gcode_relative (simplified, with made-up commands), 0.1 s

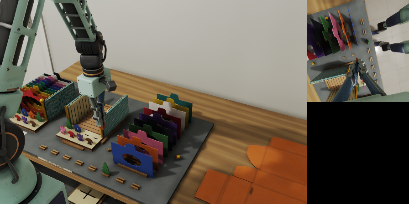R 423 40 981, 0 -1 -100, -100 1 0, 2. Base. Camera -228 -503 1620, 73 38 -56, 46 -89 0

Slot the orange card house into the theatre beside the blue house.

G91 G1 X9.4 Y22.1 Z-1.4 A0.0 B0.0 C0.0 S0.0
